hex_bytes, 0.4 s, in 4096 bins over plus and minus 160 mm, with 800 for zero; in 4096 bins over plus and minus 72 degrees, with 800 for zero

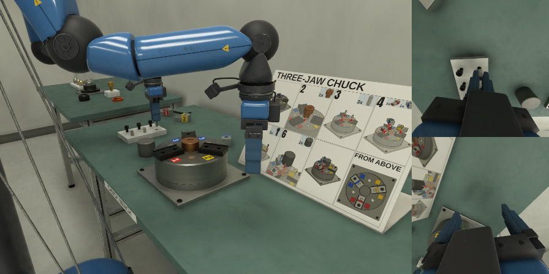R 92 255 555, 0 100 0, -20 0 -98, 94. L -202 327 1091, 0 100 0, 39 0 -92, 10. Base. Camera 398, -1 35 93, 100 3 0

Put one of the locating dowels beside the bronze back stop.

80080080080080080000085FBDE61C80480290AFEF800800800
